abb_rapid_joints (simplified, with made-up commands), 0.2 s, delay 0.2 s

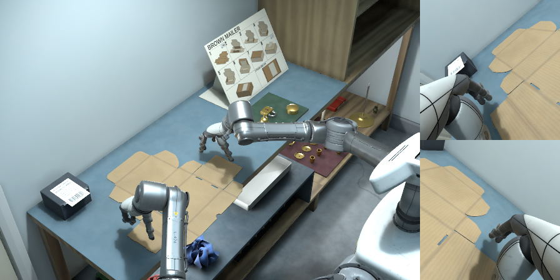R joints 61 41 -49 88 46 -80 50, 780 -192 59, -7 -1 -100, 100 3 -7, 104, tips 9 -10 133, 26 112 135, 6 113 135, -11 43 72. L joints 53 41 -36 97 44 -87 42, 746 221 71, -7 1 -100, -99 9 7, 95, tips 10 4 135, 26 -106 136, 6 -108 135, -11 -44 71. Torso joints 620. Base. Camera -103 887 1289, 49 -59 -64, -78 -63 -2
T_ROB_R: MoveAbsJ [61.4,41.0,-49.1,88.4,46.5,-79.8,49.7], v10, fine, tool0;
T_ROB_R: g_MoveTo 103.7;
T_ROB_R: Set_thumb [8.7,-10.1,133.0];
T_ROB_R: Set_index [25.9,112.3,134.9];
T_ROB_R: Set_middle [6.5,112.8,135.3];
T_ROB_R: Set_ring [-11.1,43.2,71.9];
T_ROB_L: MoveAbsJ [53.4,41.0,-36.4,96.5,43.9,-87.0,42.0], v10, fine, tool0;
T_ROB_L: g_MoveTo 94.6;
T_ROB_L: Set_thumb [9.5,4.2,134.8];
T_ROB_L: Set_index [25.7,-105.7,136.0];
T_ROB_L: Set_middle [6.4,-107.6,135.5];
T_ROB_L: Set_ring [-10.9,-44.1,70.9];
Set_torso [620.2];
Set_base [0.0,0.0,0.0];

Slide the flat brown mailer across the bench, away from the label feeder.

T_ROB_R: MoveAbsJ [61.3,41.1,-49.0,88.5,46.5,-79.8,49.7], v10, fine, tool0;
T_ROB_R: Set_thumb [8.8,-9.9,133.1];
T_ROB_R: Set_index [25.9,112.2,134.9];
T_ROB_R: Set_middle [6.5,112.7,135.4];
T_ROB_R: Set_ring [-11.0,43.1,72.2];
T_ROB_L: MoveAbsJ [55.2,38.1,-38.2,90.8,42.8,-84.1,40.1], v150, fine, tool0;
T_ROB_L: g_MoveTo 92.2;
T_ROB_L: Set_thumb [9.5,6.3,133.6];
T_ROB_L: Set_index [25.8,-107.5,135.1];
T_ROB_L: Set_middle [6.4,-107.7,135.5];
T_ROB_L: Set_ring [-10.9,-43.3,71.8];
Set_base [0.1,0.0,0.0];
